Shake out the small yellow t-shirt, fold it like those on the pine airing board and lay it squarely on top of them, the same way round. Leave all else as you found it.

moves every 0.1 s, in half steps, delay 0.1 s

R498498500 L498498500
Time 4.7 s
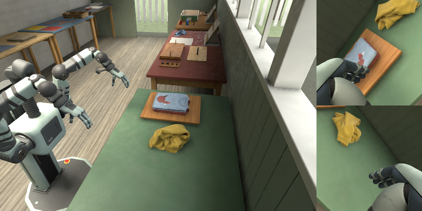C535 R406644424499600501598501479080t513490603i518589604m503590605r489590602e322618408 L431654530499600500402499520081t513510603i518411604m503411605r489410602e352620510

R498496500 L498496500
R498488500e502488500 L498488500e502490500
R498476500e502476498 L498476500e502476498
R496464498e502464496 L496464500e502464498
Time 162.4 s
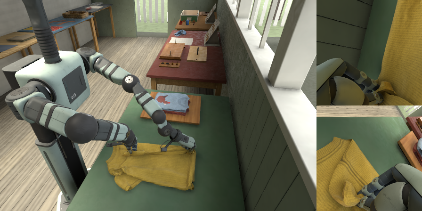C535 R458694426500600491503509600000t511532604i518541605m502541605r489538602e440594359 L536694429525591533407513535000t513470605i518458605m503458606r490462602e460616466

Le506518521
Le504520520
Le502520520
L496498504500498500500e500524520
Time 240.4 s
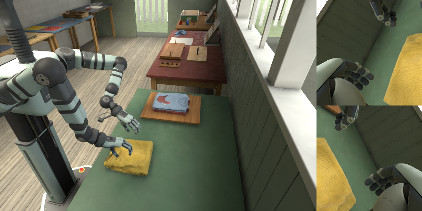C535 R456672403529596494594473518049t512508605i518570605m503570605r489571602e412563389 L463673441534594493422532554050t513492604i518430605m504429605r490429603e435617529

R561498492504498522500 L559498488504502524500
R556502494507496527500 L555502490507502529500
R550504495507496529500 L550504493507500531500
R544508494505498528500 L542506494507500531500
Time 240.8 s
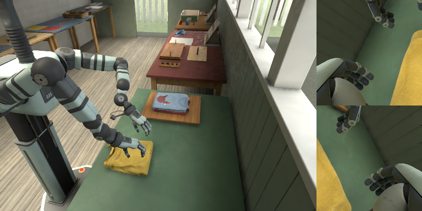C535 R470673402512599498598489519049t512508605i518570605m503570605r489571602e412562388 L476673439515599497418514556050t513492604i518430605m504429605r490429603e437616523

R536510496505498526500 L532508495507500529500
R528512499504498522500 L524512496507500525500
R522512498504498520500 L518512496504500522500
R516512498504498516500 L512512497504500518500e505502465
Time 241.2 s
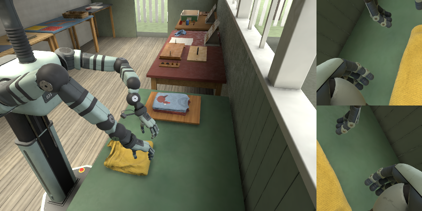C535 R477675401493600502598506520049t512508605i518570605m503570605r489571602e414567387 L482676438494600501417494556050t513492604i518430605m504429605r490429603e440613514

R508508499501498510500 L506506499503500512500
R502502500500500504500
R498498500
hold
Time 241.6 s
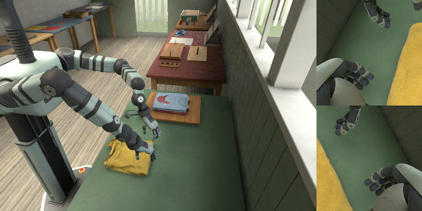C535 R479677400486599503597513521049t512508605i518570605m503570605r489571602e415571387 L483677438486599503418487555050t513492604i518430605m504429605r490429603e441613510

Rt500502500 Lt500499500i500501500
R498504500t500505500i500496500m500496500r500496500 L498504498500498500500t500495500i500504500m500504500r500504500
R498510502498500502500t500506500i500495500m500495500r500495500 L498508498502496502500i500505500m500505500r500505500
R500518502494502505500t500505500r500495500 L498514496504492502500t500498500i500501500m500500501
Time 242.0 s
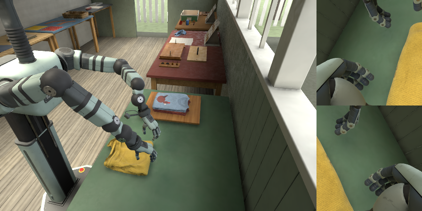C535 R479678401486599503597513521045t512511605i518569605m504569605r489569602e416571387 L483678438486599503417487555046t513490604i518432605m504431605r490430603e441613509

R500526502494502505500t501500500i500499500m500500501r500496500 L495520494506490501500t501489499i500506500m500502500
R498532502495502507500t501510498i500494499m500497499 L495528494506490503500t500499500i500501500
R498536502493504507500t500501500i500498500m500498500 L498532496506488503500t500492499i500505499m500504499
R500538502494502505500t500507499i500495499m500497499 L498536496506488503500t499504500i500499500m500501500
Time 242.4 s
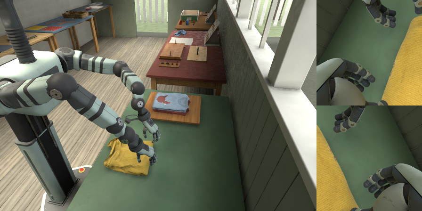C535 R479684401482598499597518519035t513517604i518563605m504565605r490565602e418576390 L483683437483598506414482548037t513484604i518436605m504433605r490434603e441614505

R498542500496502504500t500497501i500501501m500499501 L498540498506488503500
R498542500496500504500i500501500 L498542498504492502500
R498540502498500504500 L498542498502496502500
R498536502t500498500 L498538500502498502500i500499500e492522481
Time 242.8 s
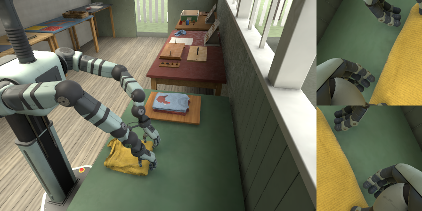C535 R479693401478597496596522517034t513516605i518563605m504564606r490564602e420584392 L483692436481598509411479541039t512487604i518435605m504434605r490434603e440617499

R498530500500500502500 L498532500e492522485
R498518500498500502500 L496522502
R498506500 L496508500500498500500
Rm500501500
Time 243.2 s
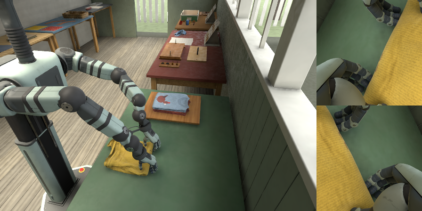C535 R479698401477597496596524517035t513515604i518563605m504563605r490564602e421590393 L483697436480598509411478540040t512487604i518435605m504434605r490434603e439621497

L496506502t501500500
Rt500501500m499500500 Lr500501500
Rt500504500i500497501m500496500r500496500 Lt501496500i500503500m500503500r500504500
Rt500505500i500496501m500495500r500495500 Lt500495500i500504500m500505500r500506500
Rt500505500m500495500r500495500
Rt500505500i500494500m500495500r500495500 L494506503t500496500i500504500m500505500r500506500
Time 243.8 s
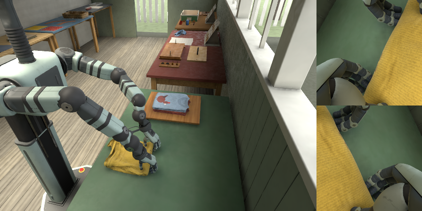C535 R480698401477597496596523517031t513517605i518561606m503560605r490561602e421591393 L483697436480598508410478539036t513486604i518436605m504437605r490437603e439621497

Rt500505500i500494500m500495500r500495500 Lt500496500i500504500m500505500r500506500
Rt500505500i500494500m500495500r500495500 Lt500496500r500506500
Rt500505500i500494500m500495500r500495500 Lt500496500i500504500m500505500r500506499
Rt500506500i500494500m500495500r500495500 Lt500495500m500505500r500506499
